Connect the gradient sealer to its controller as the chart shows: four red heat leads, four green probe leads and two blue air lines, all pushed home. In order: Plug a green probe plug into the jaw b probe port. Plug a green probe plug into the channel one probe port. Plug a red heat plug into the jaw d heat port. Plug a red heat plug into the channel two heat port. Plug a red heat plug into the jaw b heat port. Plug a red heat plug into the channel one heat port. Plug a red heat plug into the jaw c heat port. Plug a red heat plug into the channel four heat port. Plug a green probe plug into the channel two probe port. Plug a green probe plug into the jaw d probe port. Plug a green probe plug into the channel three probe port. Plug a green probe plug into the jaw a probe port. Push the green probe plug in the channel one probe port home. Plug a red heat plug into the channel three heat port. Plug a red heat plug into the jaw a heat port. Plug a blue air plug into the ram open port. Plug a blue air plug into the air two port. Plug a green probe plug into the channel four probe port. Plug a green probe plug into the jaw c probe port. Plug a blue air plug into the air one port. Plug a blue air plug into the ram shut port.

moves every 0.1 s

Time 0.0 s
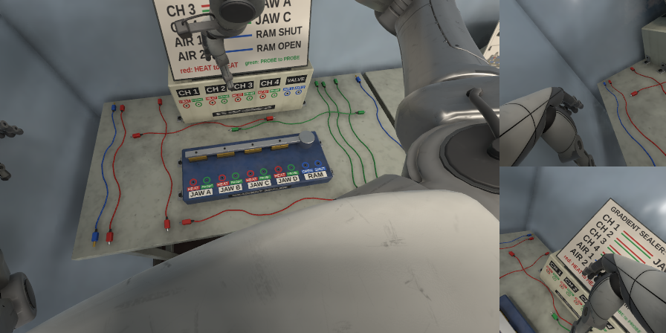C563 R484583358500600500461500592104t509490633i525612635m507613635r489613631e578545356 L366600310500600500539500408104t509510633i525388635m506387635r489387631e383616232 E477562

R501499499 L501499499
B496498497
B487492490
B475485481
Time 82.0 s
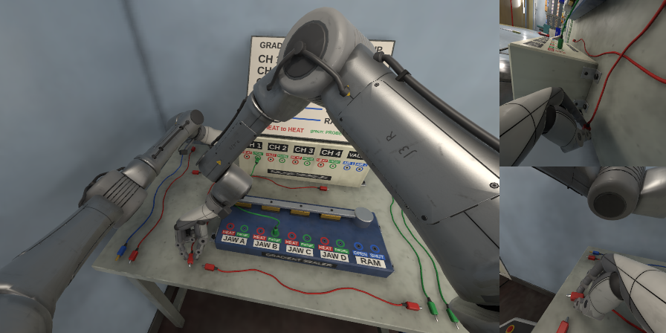C542 R463635313495586450401500511001t516538634i521562636m507549567r489546560e529519321 L473633431510576564401500515000t517459633i517436635m507451568r489454561e426590320 E500541

R510472500503504499500t503523491 L502452487499498501500t505460478
R513471500504505499500t504523491 L503448486499498501500t505460478
R514473499505505499500t504527489i505473487 L504447485499498500500t505460478
R514476498506506498500t505532486i507469484 L504447485498497500500t505460478
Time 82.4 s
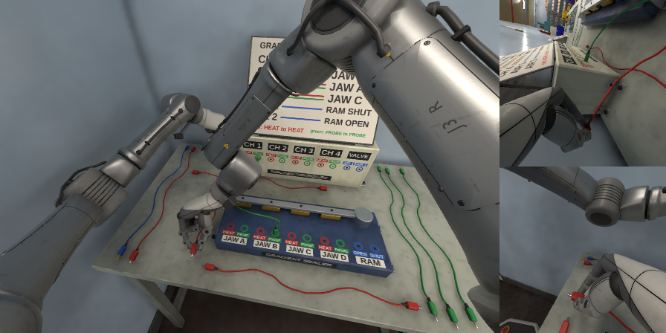C542 R468624313492589456402501518001t516538634i517562635m507549567r489546560e535505318 L474612426507577563401499512000t517459633i517436635m507451568r489453560e417586319 E500541

R515478498507507498500t505536483i507465481 L504446485498497501500t505460478
R516479497508508498500t506539479i508462477 L504445485498496501500t505460478
R516480496508509498500t507543475i510458473 L505447485498496501500t505460478
R517481496509510497500t506542476 L505447484498495502500t505460478
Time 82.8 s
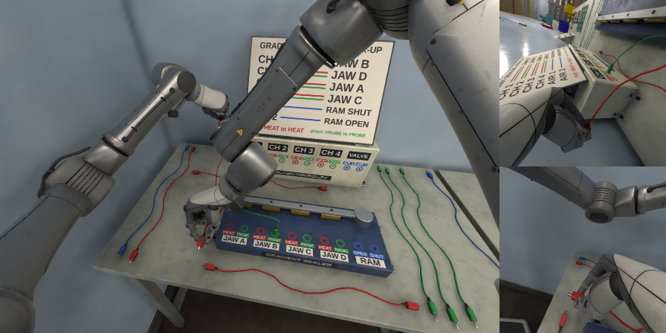C542 R474615313490594468405501531000t517539634i517562635m507549567r489546560e546494314 L475589420502579561400498506000t517459633i517436635m507451568r489453560e412578321 E500541

R517482495511511497500t506541477 L506448484497495502500t505460478
R516484494512512497500t506540477i510456472 L506451485497494502500t505460478
R515487494512513496500t506540478 L507457486497494502500t505460478
R514489495512513496500t506540478 L507463487497494502500t505460478
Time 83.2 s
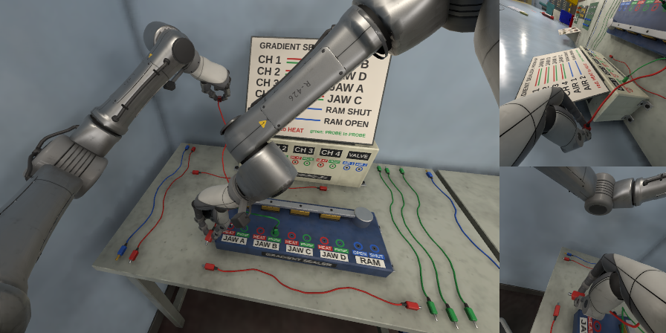C542 R481608312491599486412498548000t517540633i517563636m507549567r489546560e563494315 L477569413494581558400495498000t517459633i517436635m507451568r489453560e412567324 E500541

R512491495513513496500t506540478 L505468488497494502500t505461478
R509493495513513496500t506540478 L504474489498493502500t505461478
R506494495513514497500t506540478 L504479490498493502500t505461478
R504495495514514497500t506539478 L504484491497494502500t505461478
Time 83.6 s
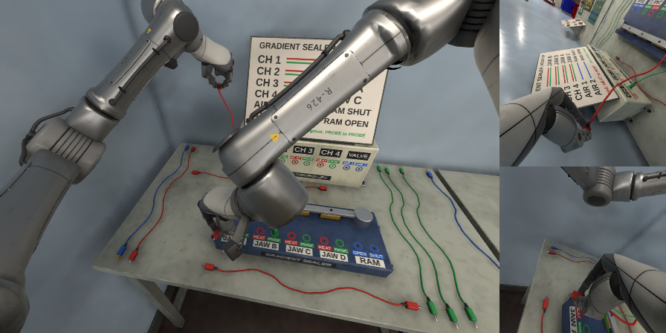C542 R485605312495600506424492564000t517540633i517563636m507549567r489546560e566497317 L478557409486583554401491488000t517459633i517436635m507451568r489453560e414559326 E500541

R503497496514513496500t506539478 L505489493497494502500t505461478
R506499497512512494500t505539478 L506494492498496501500t505461478
R513499498509512490500t505539478 L508497489500500500500t505461478
R519497499507511487500t505539478 L510500485502504499500t505461478
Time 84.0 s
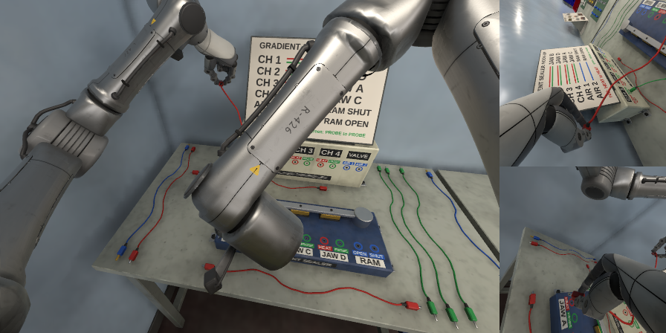C542 R489604312506597523436486575000t517540633i517563636m507549567r489546560e552496316 L481555405482584551402490483000t517459633i517436635m507451568r489453560e416557326 E500541

R524497500505510485500t505539478 L512504483502506498500t505461478
R527498501504510484500t505539478i510456471 L514509482502507498500t505461478i510543473
R530499502504511483500t505539478e480490489 L517513482503507498500t505461478
R531500503505511483500t505539478 L518518482503506498500t505461478
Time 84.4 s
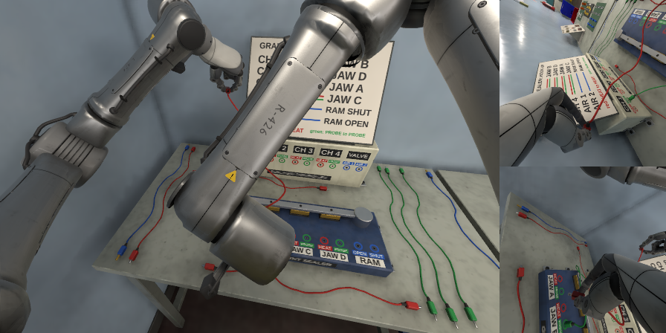C542 R502602313531591527446494584000t517540633i517563635m507549567r489546560e543491312 L487558399490582556401493492000t517459633i517436635m507451568r489453560e414563325 E500541

R533501504505510484500t505539479 L519522481502506498500t505461478
R536503504504511484500t505539479 L521528479502507498500t505461478
R538505505504511484500t505539479 L523534479502507498500t505461478
R539507505504510484500t505539479 L524538479502507498500t504461478
